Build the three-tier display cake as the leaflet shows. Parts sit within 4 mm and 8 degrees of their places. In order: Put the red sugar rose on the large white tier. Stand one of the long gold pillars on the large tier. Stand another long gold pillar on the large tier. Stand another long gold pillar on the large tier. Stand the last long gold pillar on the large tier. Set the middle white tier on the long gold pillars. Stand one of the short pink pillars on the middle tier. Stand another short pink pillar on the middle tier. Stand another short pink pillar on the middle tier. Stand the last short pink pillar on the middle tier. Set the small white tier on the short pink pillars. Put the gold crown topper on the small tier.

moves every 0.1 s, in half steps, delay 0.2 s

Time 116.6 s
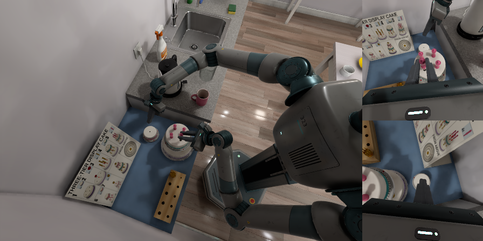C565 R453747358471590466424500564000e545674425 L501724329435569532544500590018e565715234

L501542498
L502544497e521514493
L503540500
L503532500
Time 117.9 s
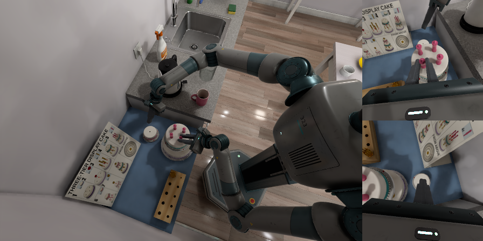C565 R454747359471590466424500564000e545674425 L501736329435569532544500590018e570718231

R501522498502500501540 L509478495
R503532500502500501540 L517460491
R504542498502500501530 L524446483500498500500
R502548497501500498500 L522448453501488498500
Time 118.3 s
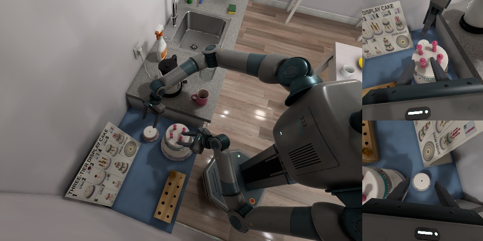C565 R453750359472590467423500564092e545675424 L502734328435569532544500590050e570718231

R502552497 L514462422500478497500e512506482
R501552498 L503496393500470497500
R501552498 L496526379498466496500
R501550498 L495550378498466496500
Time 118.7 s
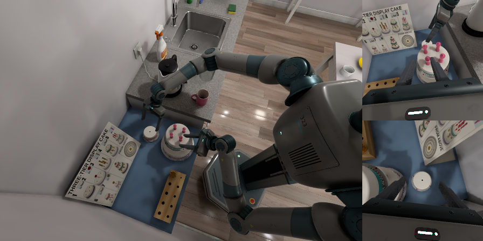C565 R453758359473590467423500564110e545678421 L504727320434570527537499593050e570718230

R503548500503500500500 L494564383498468496500
R501542498 L494578395500472497500e556520445
R501534498 L493586405500474497500
R501524498 L497596423500476497500
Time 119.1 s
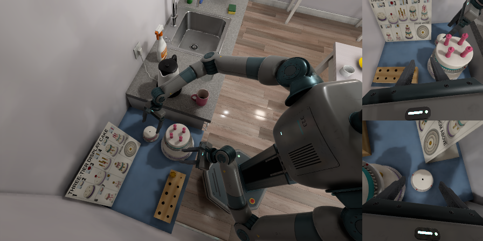C565 R453767358473591467423500564110e545682418 L503735300432572514519499598050e577721220

R501514498 L499602438498478499500
L499606456498482499500
R501502498 L501604470498486499500
L502588481
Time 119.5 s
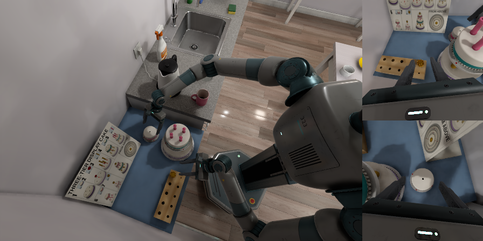C565 R453771358473591468423500564110e544684416 L502752288432573504506499600050e586724213

R504498498 L503564490500494500500
L502536494
hold
L504504498
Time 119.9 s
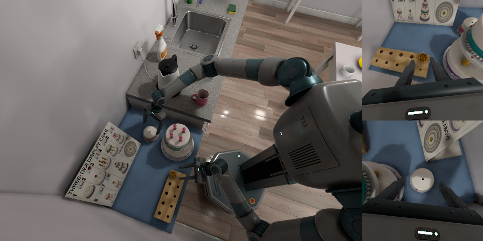C565 R453772358473591468423500564110e544685416 L502766285432573500500500600050e592726212

hold
hold
hold
R498508496
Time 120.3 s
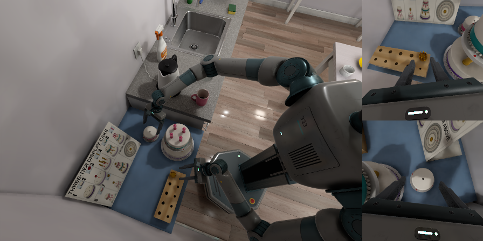C565 R453772358473591468423500564110e545685416 L502767285432573500500500600050e592726212

R496520492
R490540487
R487556484
R487560482
R488556483
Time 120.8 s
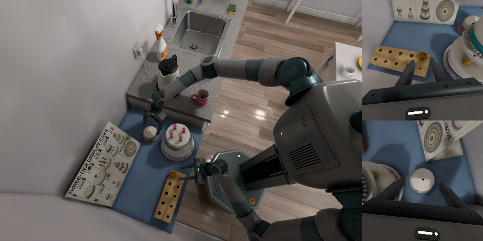C565 R452775358473591468423500564110e544686413 L502767285432573500500500600050e592726212

R491546485
R494536488
R498520493
hold
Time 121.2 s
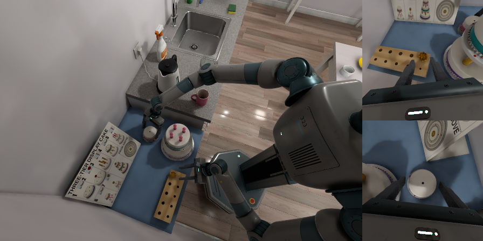C565 R450785355473591468423500564110e541691405 L502767285432573500500500600050e592726212

R500500500
R501498498
hold
hold
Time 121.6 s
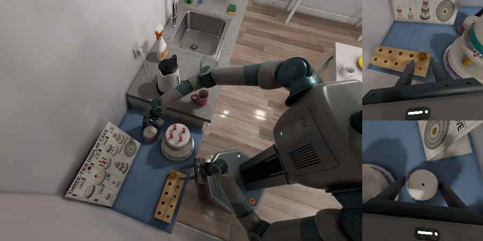C565 R449788354473591468423500564110e541692403 L502767285432573500500500600050e592726212

R501496498500500500473
hold
hold
hold
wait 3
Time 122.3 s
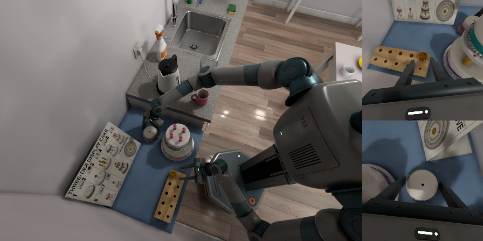C565 R449788354473591468423500564099e540692403 L502767285432573500500500600050e592726212

hold
R503494500500500500495
R503488500
R501470498
R502442497
R504414498
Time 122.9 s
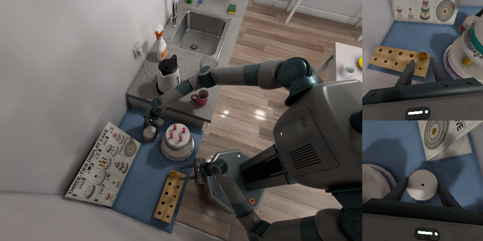C565 R449787354473591468423500564087e540692403 L502767285432573500500500600050e592726212

R507386498
R508370496
R512364494500502500500
R517362491
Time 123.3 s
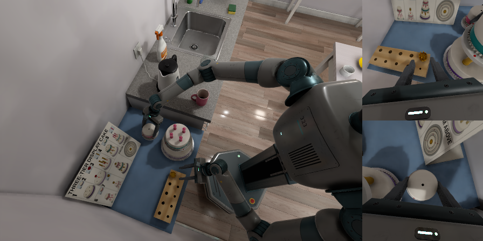C565 R449773354473591468424500564087e541687409 L502767285432573500500500600050e592726212

R523362490
R528362487 L501498498
R534364486
R544368484
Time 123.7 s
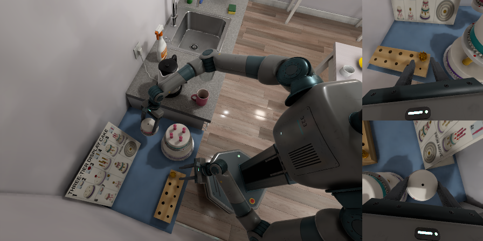C565 R452748353472591469424499565087e542676420 L502767285432573500500500600050e592726212

R553372478
R568382472
R580392467
R595410461498500499500
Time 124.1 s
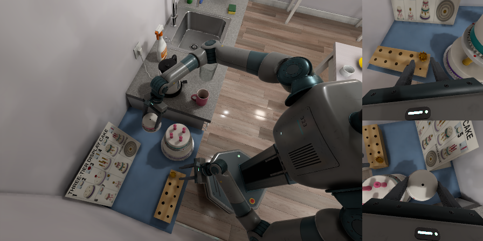C565 R459729350472591469424499565087e543669425 L502767285432573500500500600050e592726212

R607430455498502499500
R616448454
R617464452
R612482456
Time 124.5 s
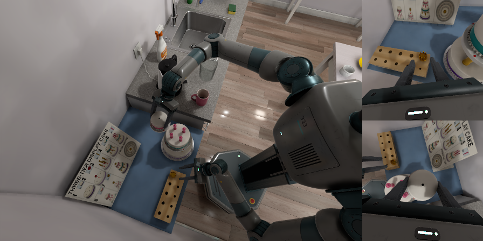C565 R474715344472591469425499566087e545664431 L502767285432573500500500600050e592726212

R602506458
R580524467
R551532477
R527528488
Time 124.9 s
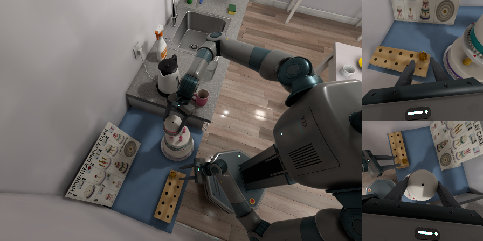C565 R492713337472591469425500566087e549664433 L502767285432573500500500600050e592726212

R512516494
R505506497
hold
hold
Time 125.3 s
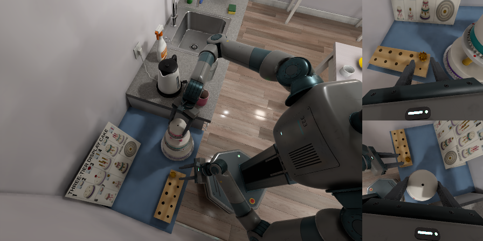C565 R496717336473591469425500566087e550667433 L502767285432573500500500600050e592726212

hold
R503502500
R503510500
R503518500502502501500
R504524498
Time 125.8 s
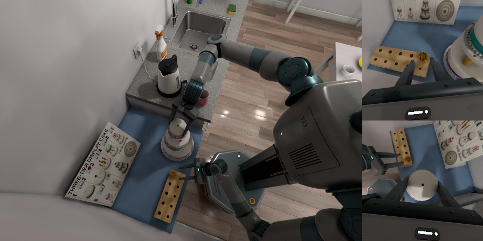C565 R496718336473591469425500566087e551667433 L502767285432573500500500600050e592726212

R504522498
R504518498
R501510498
hold
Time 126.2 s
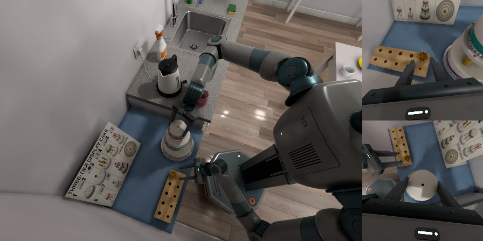C565 R496722336472591469425500567087e551669432 L502767285432573500500500600050e592726212

hold
R504500498499500502517 L504496498
R503498500 L504494498
R506488502 L504496498
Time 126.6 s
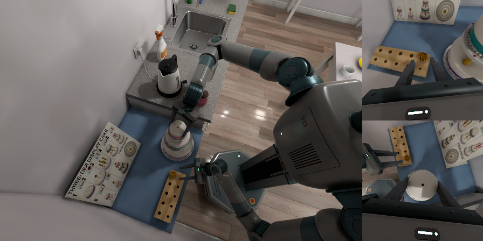C565 R496723336472591469425500567092e552669432 L502767285432573500500500600050e592726212

R511474506 L501500498
R519452515
R523432526
R514422547
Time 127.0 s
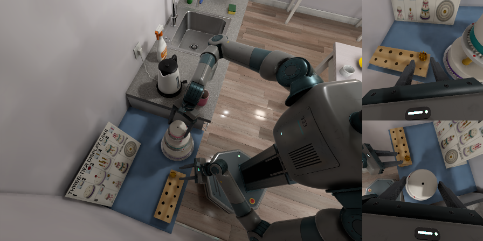C565 R497721336472591468425500567104e553668433 L502767285432573500500500600050e592726212

R498420567
R482428583e540416552
R474434594
R470440599 L501498498
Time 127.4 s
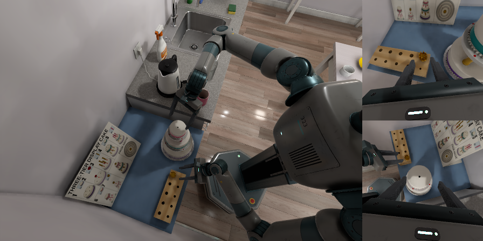C565 R498709345471591469425500567104e556659439 L502767285432573500500500600050e592726212

R468442602
R468444602
R469446600
R471448597
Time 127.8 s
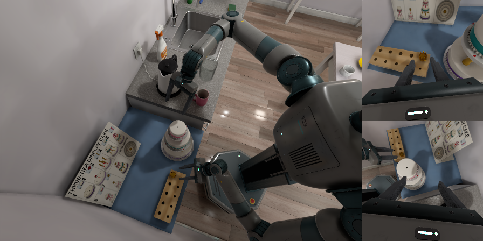C565 R493699362472591468425500567104e564646448 L502767285432573500500500600050e592726212

R472452590
R477462574
R485472552
R492482529
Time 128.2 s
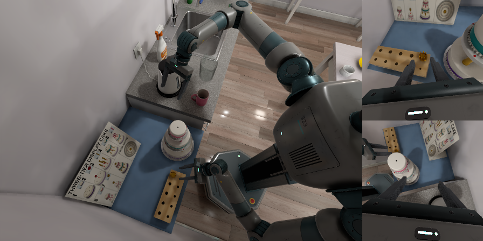C565 R488691378472590468425500567104e572637452 L502767285432573500500500600050e592726212

hold
hold
hold
hold
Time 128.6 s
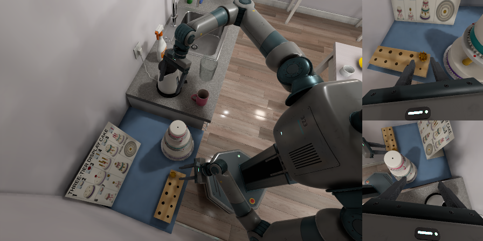C565 R486688383472590468425500567104e574634453 L502767285432573500500500600050e592726212

L494506501499500502500
L484516500
L470530499
L460542499
R502498497 L454546500502500501500
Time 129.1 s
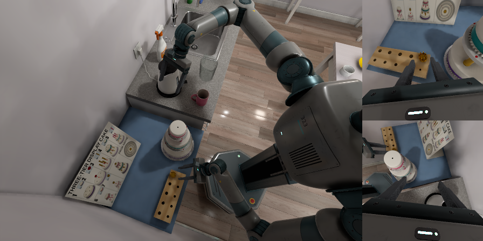C565 R486688384472591468425500567104e574634453 L500769285431573500500500600050e591726213

L456544501
L464536500
L476528499
L487516497e496500512
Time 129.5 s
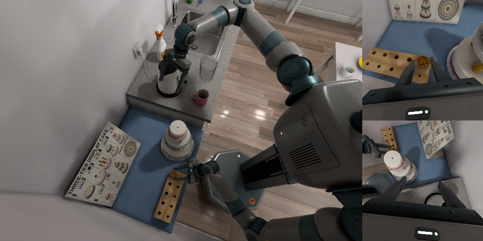C565 R486688383472591469425500567104e574634453 L492776285431572500500500600050e588725215

L494506498
hold
hold
hold
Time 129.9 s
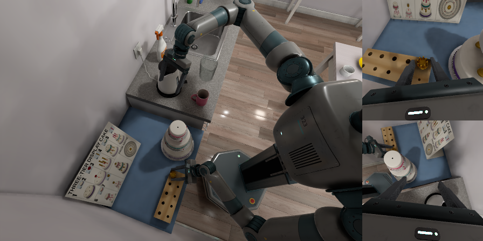C565 R486688383472591468425500567104e574634453 L490779285431572500500500600050e587725217

L501498498500500500480
hold
hold
hold
L503482500500500500495
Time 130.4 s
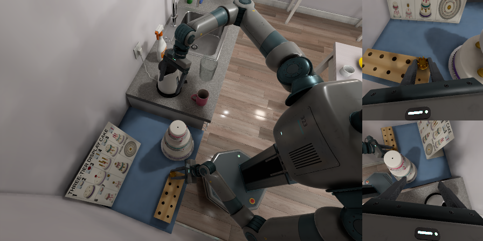C565 R486688383472591468425500567104e574634453 L490779285431572500500500600035e587725217

L503456500
L502422501500502500500
L502396504500508500500
L504380514500514500500
L504372524500518500500
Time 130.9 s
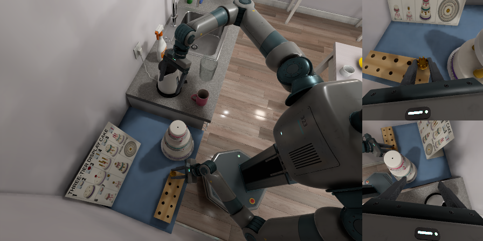C565 R486688383472591468425500567104e574634453 L490774285431572500500500600035e586724216

L507370536500520500500e452478500
L508372547500522500500
L509376556500524500500
L510378561500526500500
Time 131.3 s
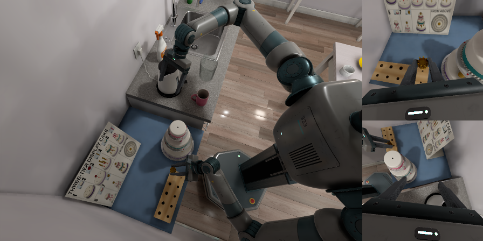C565 R486688383472591468425500567104e574634453 L490753289431573507509500600035e579720213

L511380567500528500500
L513382574500530500500e432462538
L512386578500530500500e433460546
L514388582502532501500e433458552
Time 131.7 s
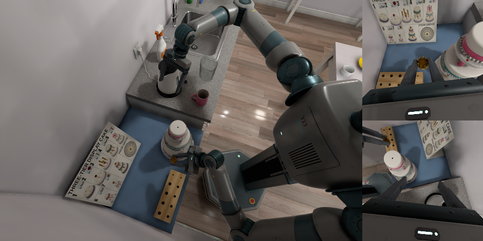C565 R486688383472591468425500567104e574634453 L491733299433573516524500597035e569715216

L514392582502532501500e432452553
L514394585500532500500e432450556
L517400588500534500500
L517408591500536500500
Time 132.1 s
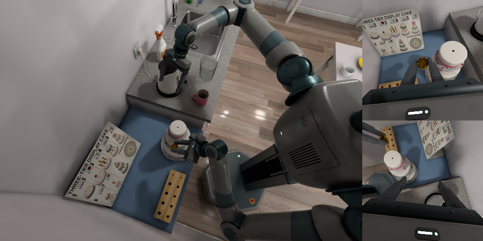C565 R486689383472591468425500567104e574634453 L493714313437572528541500591035e557709224

L517430591500536500500
L517464588502538501500e470468540
L514498572502534501500
L512524546502524501500
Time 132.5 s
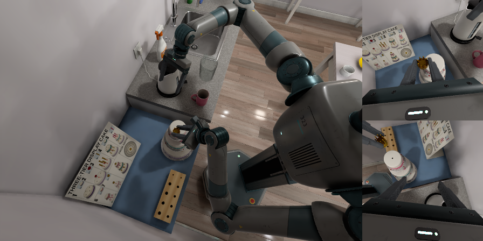C565 R486688383472591469425500567104e574634453 L495699328444573540558500581035e547699233

L507528521
L506520505
L503508500
hold
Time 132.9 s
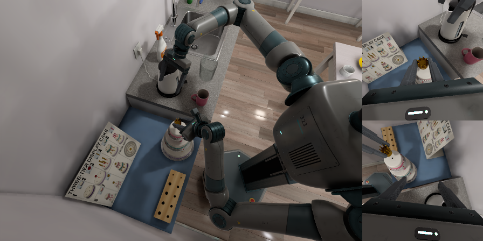C565 R486688383472591468425500567104e574634453 L497701338450572548570500572035e546698236

hold
hold
L504510498
L505522497
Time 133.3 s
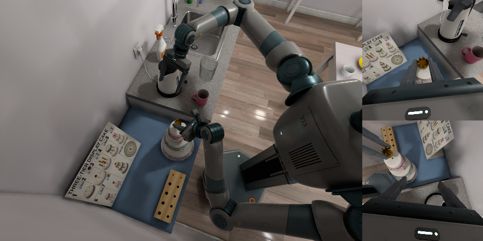C565 R486688383472591468425500567104e574634453 L497702338451572548570500571035e547699235

L505536497
L504540498e521522493
L504540498e521520493
L502536497e518518494
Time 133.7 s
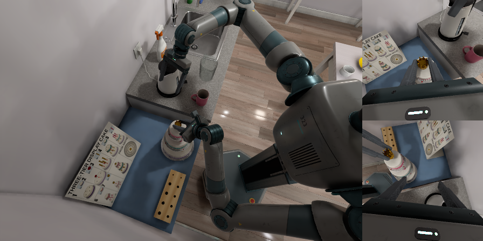C565 R486688383472591468425500567104e574634453 L497706338451572548570500571035e548700234

L502522497e511510496
hold
hold
hold
